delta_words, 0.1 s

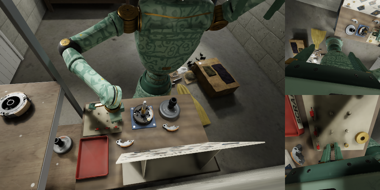R -95 649 292, -1 100 0, -33 0 94, 13. L 365 205 461, 0 100 -3, -99 -1 -14, 110. Base. Camera 1527, 5 83 56, 100 -6 0

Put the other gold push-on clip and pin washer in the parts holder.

R down 1 tipaway 0 open 14 L right 0 B500500500
